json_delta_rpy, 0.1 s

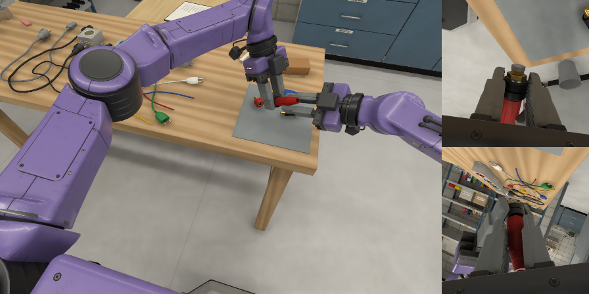R 579 -22 159, 29 88 -38, -86 7 -51, 21. L 595 15 141, -26 -40 -88, 81 -58 3, 27. Camera 120 20 576, 56 16 -81, 28 -96 0

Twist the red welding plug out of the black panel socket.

{"right": {"grip": 0.00}, "left": {"grip": 0.18}}
